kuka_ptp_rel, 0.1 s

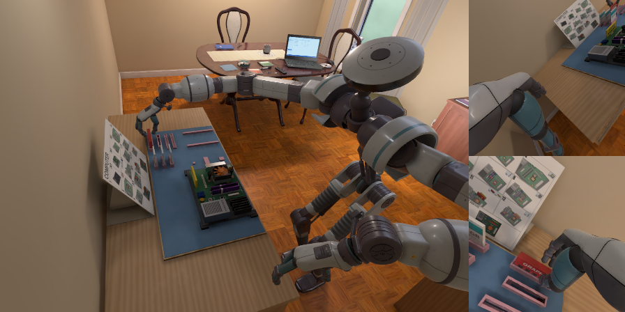R joints 100 59 -74 59 83 -48 -2, 894 -623 88, 0 0 -100, 100 1 0, 27, tips 21 34 153, 34 82 155, 9 82 155. L joints 56 100 -29 129 85 -49 18, 558 415 236, -1 1 -100, -94 34 1, 119, tips 22 14 152, 30 -130 154, 6 -130 154. Torso joints 429. Base. Camera 918 674 949, -31 -72 -63, -94 33 9

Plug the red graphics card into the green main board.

R: PTP_REL {A1 -0.13, A2 -0.11, A3 0.01, A4 -0.08, A5 -0.05, A6 0.13, A7 0.03}
R: GRIP(27.4)
